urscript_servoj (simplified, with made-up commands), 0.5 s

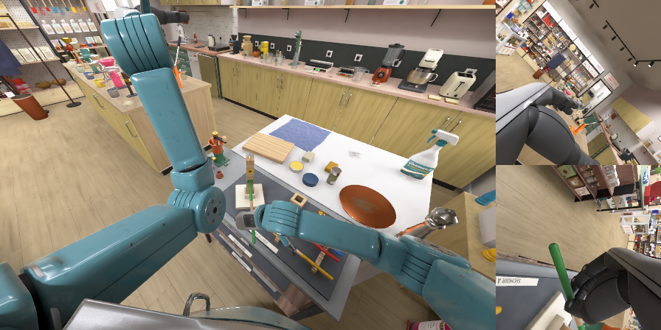R joints 46 20 -78 112 25 -65 -29, 388 33 149, 64 -9 -77, -15 96 -24, 4, tips 15 37 124, 24 57 125, 6 56 125. L joints 56 -20 5 116 -43 -71 86, 569 268 656, 99 -15 5, -15 -99 0, 96, tips 15 12 123, 21 -106 124, 4 -106 125. Torso joints 510. Base. Camera 101 10 672, 72 9 -69, 13 -99 0
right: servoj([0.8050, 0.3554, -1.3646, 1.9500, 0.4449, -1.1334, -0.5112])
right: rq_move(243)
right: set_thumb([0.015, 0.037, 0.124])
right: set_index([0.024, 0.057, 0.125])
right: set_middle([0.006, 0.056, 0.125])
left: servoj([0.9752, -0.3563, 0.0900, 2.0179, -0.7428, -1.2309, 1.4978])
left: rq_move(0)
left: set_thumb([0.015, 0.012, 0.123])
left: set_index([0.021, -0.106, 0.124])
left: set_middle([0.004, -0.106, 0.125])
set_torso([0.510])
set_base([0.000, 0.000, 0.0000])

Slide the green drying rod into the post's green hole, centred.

right: servoj([0.9052, 0.2793, -1.3312, 1.6887, 0.6230, -1.0163, -0.6583])
right: rq_move(255)
right: set_thumb([0.019, 0.049, 0.120])
right: set_index([0.022, 0.048, 0.122])
right: set_middle([0.006, 0.052, 0.124])
set_base([0.000, 0.000, -0.0001])
